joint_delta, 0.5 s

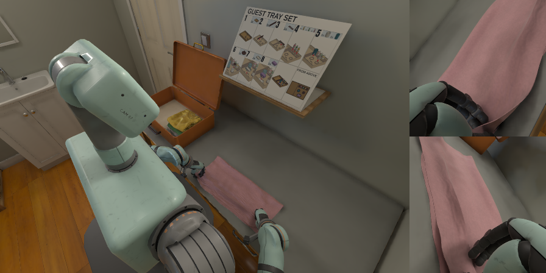R joints -9 41 -22 119 58 -58 -2, 314 -206 14, 5 5 -100, 71 70 7, 20, tips 13 22 104, 17 55 105, 3 55 105. L joints 0 37 -46 128 31 -89 69, 267 135 18, -14 0 -99, -96 26 14, 12, tips 13 -27 104, 18 -52 105, 3 -52 105. Torso joints 328. Base. Camera 4 -319 836, 41 56 -72, 76 -64 -7

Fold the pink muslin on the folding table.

R492509502503507504497523t500484500i500508500m500508500 L493502497506486506500517t500510500i500490500m500490500 B500500500
